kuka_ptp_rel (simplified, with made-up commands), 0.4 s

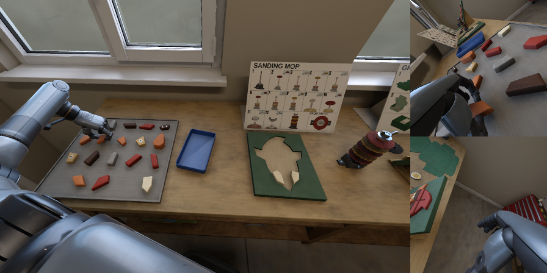R joints 130 88 -123 51 -96 108 -113, 489 -585 1181, -12 21 -97, -13 -97 -19, 96, tips 17 -13 122, 29 106 123, 6 107 125, -18 107 121. L joints -4 71 13 68 106 -91 -90, 390 619 805, 0 0 -100, -44 90 0, 11, tips 17 -26 108, 26 -65 109, 6 -44 67, -13 -41 59. Torso joints 588. Base. Head 22 48. Camera 124 30 1341, 62 25 -74, 37 -93 0

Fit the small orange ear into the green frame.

R: PTP_REL {A1 -0.19, A2 0.01, A3 -0.01, A4 0.15, A5 0.11, A6 -0.15, A7 0.18}
L: PTP_REL {A1 -7.45, A2 2.34, A3 5.91, A4 14.87, A5 3.32, A6 2.97, A7 11.10}
L: GRIP(0.0)
L: SET_middle({middle_x 0.0, middle_y -1.1, middle_z -2.5})
L: SET_ring({ring_x 0.0, ring_y -1.0, ring_z -1.7})
SET_torso({t1 1.6})
